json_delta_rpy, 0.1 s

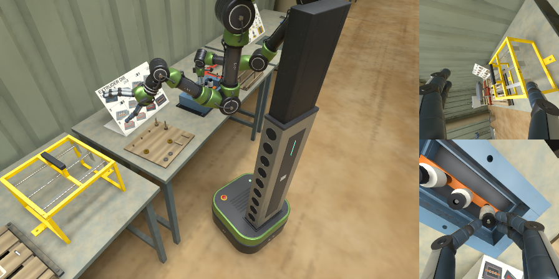R 567 39 975, -6 3 -100, -89 44 7, 23, tips 0 -21 144, 12 18 146, -12 20 146. L 261 664 1246, 36 87 -34, -13 -32 -94, 126, tips 0 75 145, 12 -74 147, -12 -74 147. Base. Camera -625 867 1846, 58 -44 -68, -60 -80 1

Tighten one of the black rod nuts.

{"right": {"position": {"x": -0.1, "y": 0.1, "z": 3.1}, "rotation": {"roll": 0.4, "pitch": -0.2, "yaw": 9.2}, "grip": 0.17}}
